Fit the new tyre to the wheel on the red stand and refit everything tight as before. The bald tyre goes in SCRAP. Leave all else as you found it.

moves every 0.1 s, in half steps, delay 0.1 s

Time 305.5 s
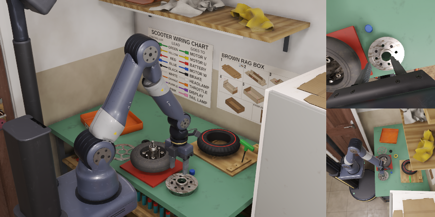C527 R513747597500600500574500432057e481612574

R458436560
R464448552501502501500
R470464544
R480484528
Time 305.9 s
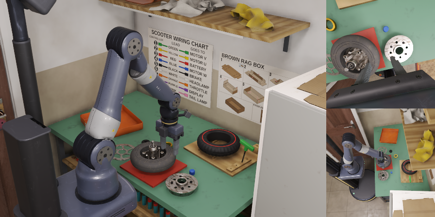C527 R504733610500600500573500432057e468607572

R488498517
hold
R499502501
hold
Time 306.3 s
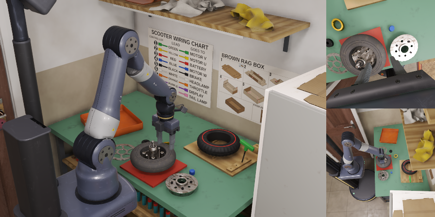C527 R501731614499600500573500431057e466606573

hold
R501514499
R501530499
R501546499499500499500
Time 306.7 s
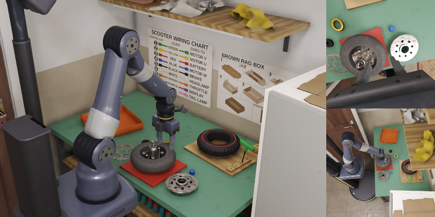C527 R501733614499600500573501432057e467607574

R501554499
R499556499
R500550497
R500544497
